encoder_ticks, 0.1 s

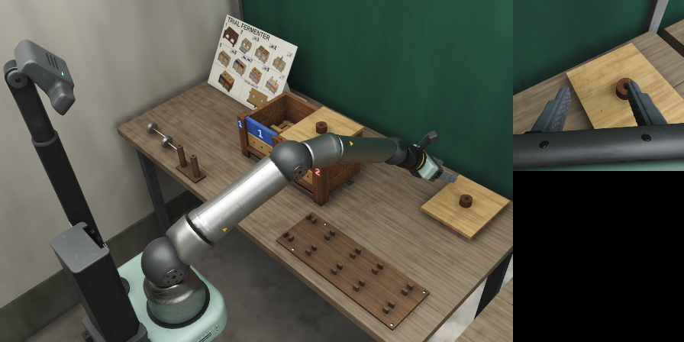R joints 14 62 3 57 -59 16 63, 872 -229 127, 72 -36 -59, -44 -90 1, 65. Torso joints 503. Base. Camera -275 -809 1234, 45 60 -66, 74 -66 -9
2208,2748,2087,2691,1382,2225,2762,65,503,0,0,2048

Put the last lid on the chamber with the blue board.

2258,2842,2144,2549,1404,2242,2674,65,503,0,0,2048
